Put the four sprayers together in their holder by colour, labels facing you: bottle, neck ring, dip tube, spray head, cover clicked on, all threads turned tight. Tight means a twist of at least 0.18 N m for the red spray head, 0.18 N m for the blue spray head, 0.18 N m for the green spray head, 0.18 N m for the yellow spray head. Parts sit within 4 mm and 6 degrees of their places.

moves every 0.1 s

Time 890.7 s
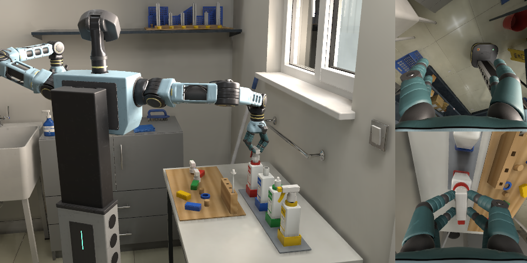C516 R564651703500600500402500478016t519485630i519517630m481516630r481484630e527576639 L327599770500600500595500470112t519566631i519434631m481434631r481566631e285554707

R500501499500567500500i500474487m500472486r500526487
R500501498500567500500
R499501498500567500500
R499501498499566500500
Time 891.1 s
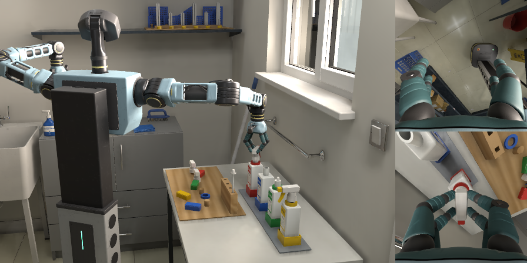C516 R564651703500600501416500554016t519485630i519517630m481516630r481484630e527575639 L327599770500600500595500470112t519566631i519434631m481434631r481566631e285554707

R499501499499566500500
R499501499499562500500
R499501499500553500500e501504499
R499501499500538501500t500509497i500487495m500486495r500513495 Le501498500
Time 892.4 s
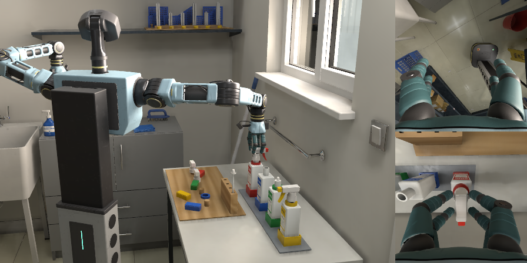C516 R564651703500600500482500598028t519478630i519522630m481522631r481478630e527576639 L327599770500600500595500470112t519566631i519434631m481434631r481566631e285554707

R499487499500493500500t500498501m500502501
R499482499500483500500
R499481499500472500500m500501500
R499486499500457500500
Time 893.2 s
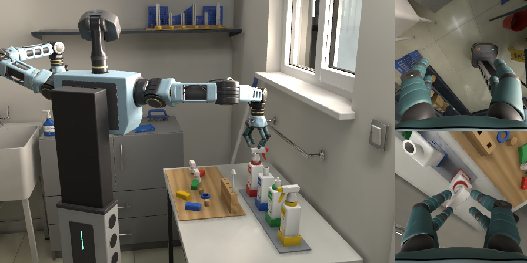C516 R564645703500600500413500549032t519476631i519524631m481524631r481476631e526574638 L327599770500600500595500470112t519566631i519434631m481434631r481566631e285554707

R499500499500429500500
R499499499500428500500
R499499499500428500500
R499499499500428500500
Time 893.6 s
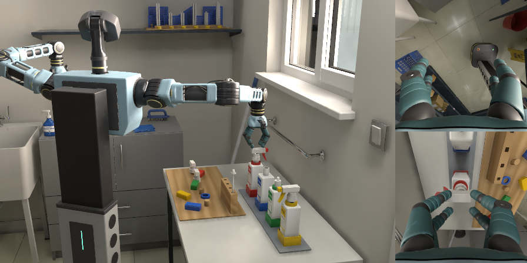C516 R564645703500600500405500468032t519476631i519524631m481524631r481476631e526575638 L327599770500600500595500470112t519566631i519434631m481434631r481566631e285554707

R499500499500429500500
R499500499500429500500
R499500499500429500500
R499503499501435500500
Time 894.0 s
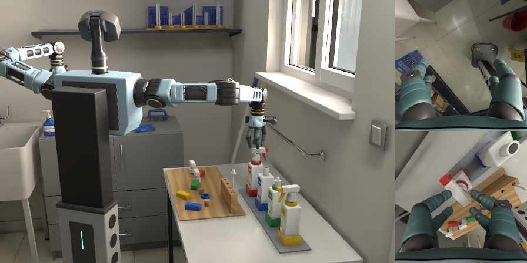C516 R564645703500600500460500408032t519476631i519524631m481524631r481476631e526575638 L327599770500600500595500470112t519566631i519434631m481434631r481566631e285554707

R500507499501445500500t500503500i500498500m500498500r500503500
R500513499500460500500t500506500i500495500m500496500r500505500
R500516499500474500500r500505500
R499514499500486500500t500506500i500495500m500496500r500505500
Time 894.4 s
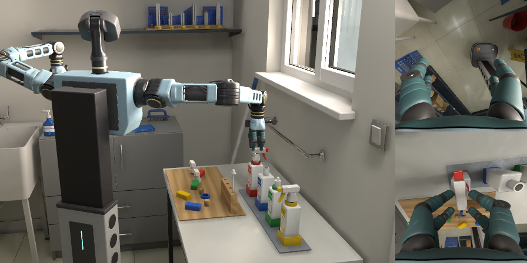C516 R564649703500600500513500401024t519481631i519520631m481521631r481480631e527576639 L327599770500600500595500470112t519566631i519434631m481434631r481566631e285554707

R499508499t500506500i500495500m500496500r500505500
R499503499500507500500t500506500i500495500m500496500r500505500
R499502498500521500500t500500499i500500499m500501500r500505500
R499502499500539500500t500504499i500496499m500497500r500503499
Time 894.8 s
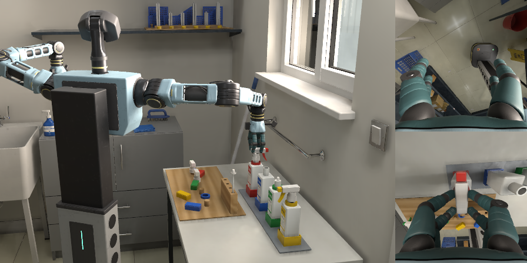C516 R564651703500600500510500401019t519484632i519519632m481519631r481484632e527576639 L327599770500600500595500470112t519566631i519434631m481434631r481566631e285554707

R500503499500555500500t500516493i500478490m500479491r500520490
R500502499500566500500t500527487i500463479m500463479r500534479
R500501499500571500500t500531482i500457470m500456470r500540471
R499501499500572500500i500457470
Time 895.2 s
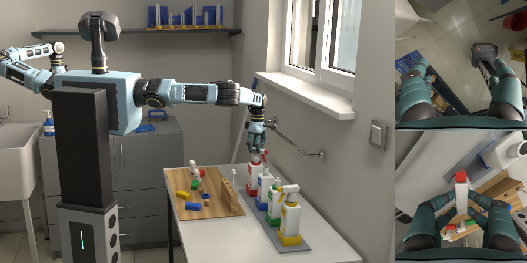C516 R564651703500600500445500416015t519486631i519517631m481518630r481486630e527576639 L327599770500600500595500470112t519566631i519434631m481434631r481566631e285554707

R499501499500572500500m500458471
R499501499500572500500
R499501499500572500500
R500501499500572500500
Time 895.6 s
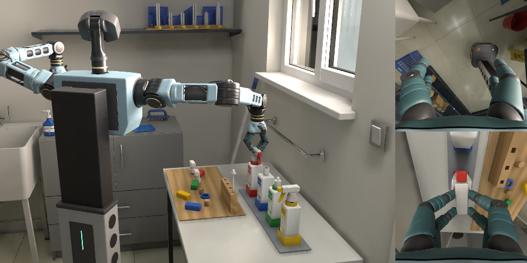C516 R564651703500600500401500484015t519486630i519517631m481518630r481486630e527576639 L327599770500600500595500470112t519566631i519434631m481434631r481566631e285554707

R500501499500572500500
R500501498500572500500
R499501499500572501500
R499501499500566501500
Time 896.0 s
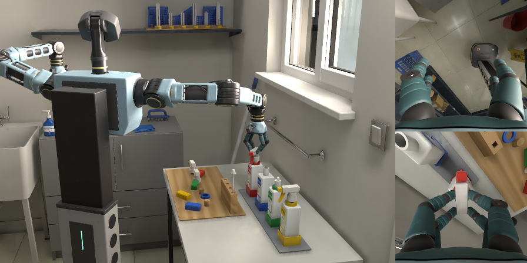C516 R564651703500600500422500563015t519486631i519517631m481518630r481486630e527576639 L327599770500600500595500470112t519566631i519434631m481434631r481566631e285554707

R499501499500556501500
R499501499500543500500
R499501499499532500500
R499501499499523500500
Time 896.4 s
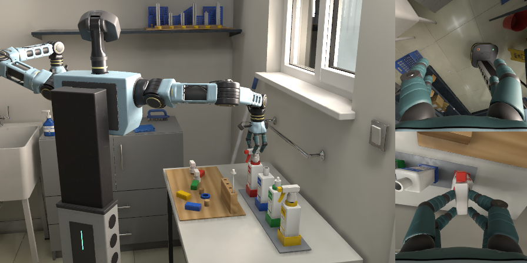C516 R564651703501600500467500595015t519486631i519517631m481518630r481486630e527576639 L327599770500600500595500470112t519566631i519434631m481434631r481566631e285554707

R499501499500518501500
R499501499500514501500
R499501499500511500500
R498501499500508500500
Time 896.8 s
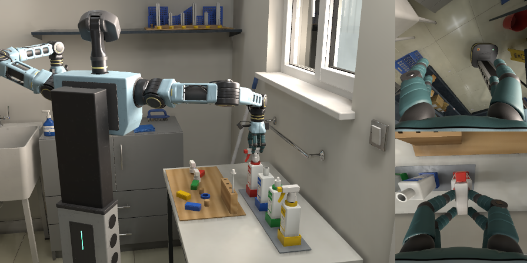C516 R564651703500600500484500599015t519486631i519517631m481518631r481487630e527576639 L327599770500600500595500470112t519566631i519434631m481434631r481566631e285554707

R498500499500507500500
hold
R499501499
hold
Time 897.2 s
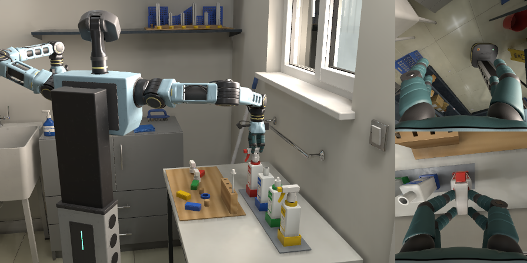C516 R564651703501600500489500599015t519486631i519517631m481518631r481487630e527575639 L327599770500600500595500470112t519566631i519434631m481434631r481566631e285554707

hold
R499499499500500500500
hold
hold
hold
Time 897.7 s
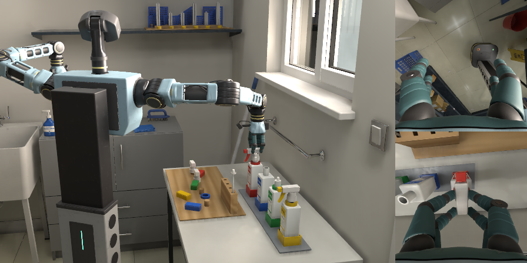C516 R564651703501600500488500599015t519486631i519517631m481518631r481487630e527575639 L327599770500600500595500470112t519566631i519434631m481434631r481566631e285554707

Rt500523488i500466480m500466480r500531481
Rt500508497i500487495m500487495r500511495
Rt500499500i500501500m500501500r500499500
Rt500497500i500503500m500503500r500497500
Rt500496500i500505500m500505500r500495500
Rt500492500i500507500m500507500r500492500
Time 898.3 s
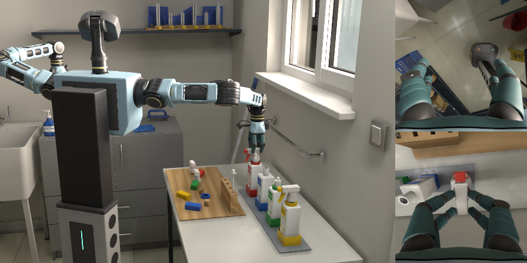C516 R564651703500600500489500599023t519481631i519521631m481522631r481482630e527575639 L327599770500600500595500470112t519566631i519434631m481434631r481566631e285554707

Ri500505500r500492500
Rt500496500i500502500m500501500r500495501
R499498499
R499490499500501500500
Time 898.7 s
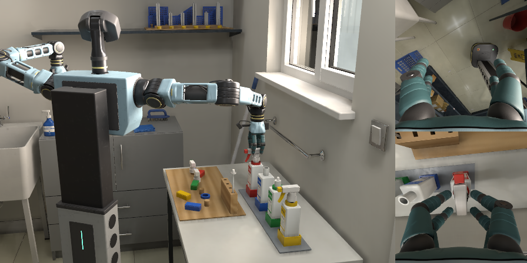C516 R564651703500600500489500599032t519476631i519524631m481525631r481476631e527575639 L327599770500600500595500470112t519566631i519434631m481434631r481566631e285554707

R497479499500500500500
R492465498500495501500
R485456497500488500500t500494500i500506500m500506500r500494500
R476460495500479500500
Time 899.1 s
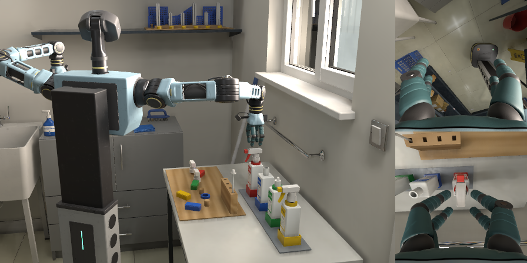C516 R561640703500600500482500598037t519473631i519526631m481526631r481474631e526572637 L327599770500600500595500470112t519566631i519434631m481434631r481566631e285554707

R467471494500471500500m500505500
R459489493500463501500
R454504492499459501500
R451518491499457501500
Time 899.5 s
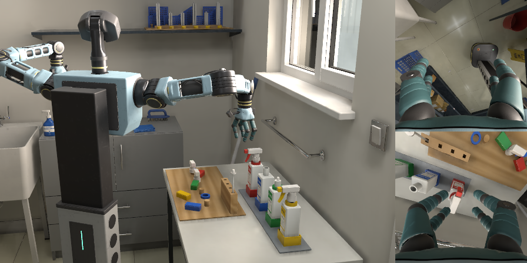C516 R548636701501600500443500582044t519470631i519530631m481530631r481470631e522564631 L327599770500600500595500470112t519566631i519434631m481434631r481566631e285554707

R450526491500456501500
R450533491500456501500
R451537491500456501500
R451543491500456501500
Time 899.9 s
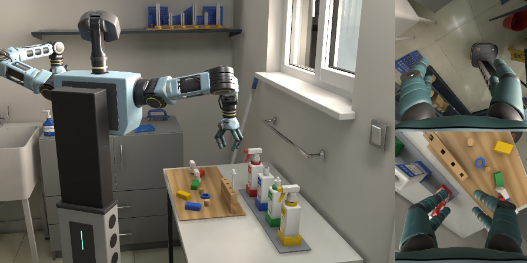C516 R531648698501600500410501543044t519470631i519530631m481530631r481470631e521561629 L327599770500600500595500470112t519566631i519434631m481434631r481566631e285554707

R451548491500457501500
R453555492500459501500
R457560492500462501500
R463564493500466501500
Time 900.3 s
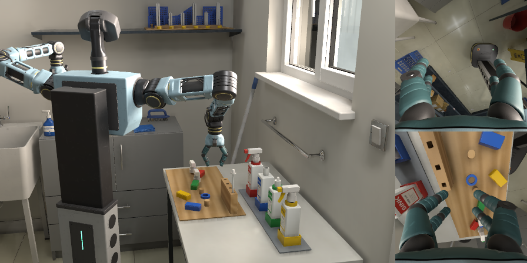C516 R516667696500600499400500497044t519470631i519530631m481530631r481470631e524567633 L327599770500600500595500470112t519566631i519434631m481434631r481566631e285554707

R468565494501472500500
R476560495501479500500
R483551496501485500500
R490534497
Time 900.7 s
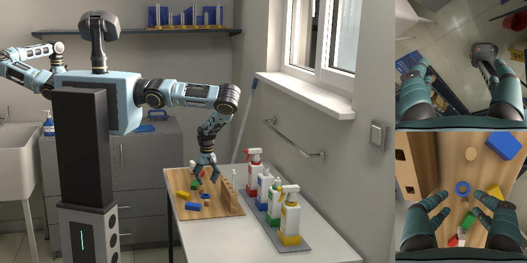C516 R508687695500600500404500472044t519470631i519530631m481530631r481470631e527580640 L327599770500600500595500470112t519566631i519434631m481434631r481566631e285554707

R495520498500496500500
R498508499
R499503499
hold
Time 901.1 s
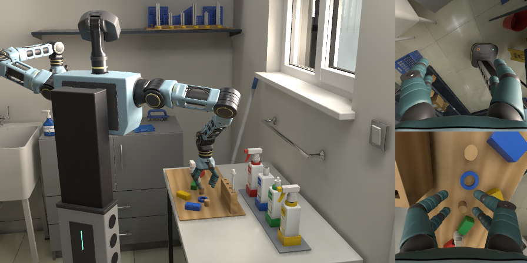C516 R507690695500600500405500470044t519470631i519530631m481530631r481470631e527584641 L327599770500600500595500470112t519566631i519434631m481434631r481566631e285554707

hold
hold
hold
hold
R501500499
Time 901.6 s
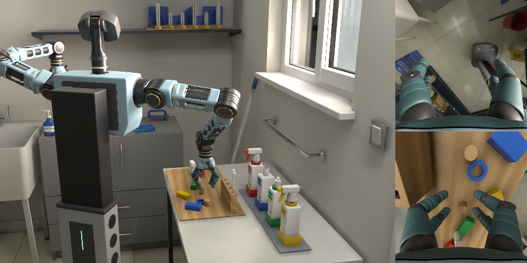C516 R507690695500600500405500470044t519470631i519530631m481530631r481470631e527584641 L327599770500600500595500470112t519566631i519434631m481434631r481566631e285554707

hold
hold
hold
R495499490500496500500t500495500i500505500m500505500r500495500
R490499481500491500500
